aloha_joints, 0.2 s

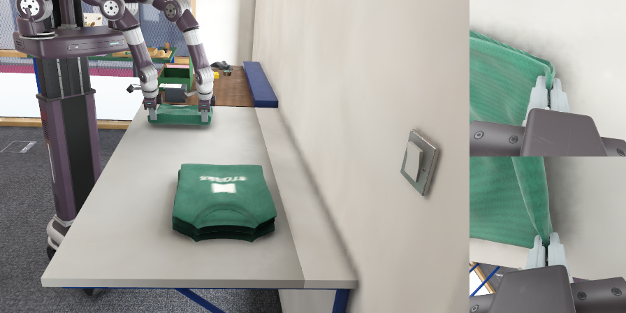R joints -49 56 52 53 58 26 -47, 265 170 53, -23 29 -93, 60 -70 -37, 7. L joints 8 69 30 59 -31 38 60, 437 316 53, -24 28 -93, 62 -70 -37, 7. Torso joints 880. Base. Camera 1587 -907 632, -57 71 -41, 77 64 5
[0.147, 1.209, 0.515, 1.036, -0.537, 0.658, 1.050, 0.08, -0.854, 0.982, 0.916, 0.928, 1.019, 0.445, -0.813, 0.08, 0.880, 0.000, 0.000, 0.000]

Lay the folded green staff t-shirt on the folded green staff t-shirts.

[0.146, 1.228, 0.501, 1.033, -0.538, 0.657, 1.051, 0.05, -0.852, 1.002, 0.903, 0.921, 1.021, 0.446, -0.817, 0.04, 0.899, 0.000, 0.000, 0.000]
